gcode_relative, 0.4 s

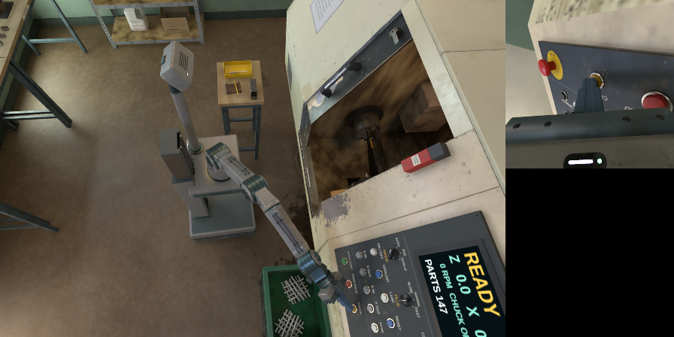R 493 -768 361, 57 -76 -31, 68 65 -35, 0. Base. Camera 127 -704 1545, 7 41 -91, 99 -13 1

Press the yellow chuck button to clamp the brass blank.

G91 G1 X11.2 Y-1.1 Z-5.5
M100 (base) -0.2 0.0 -0.1
